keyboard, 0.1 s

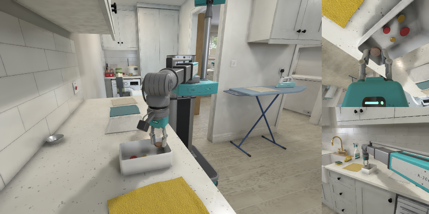R -10 265 427, 0 100 0, -93 0 37, 27. Camera 1260, 0 31 95, 100 1 0

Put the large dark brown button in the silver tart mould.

> a13 r1 w5 e2 x3
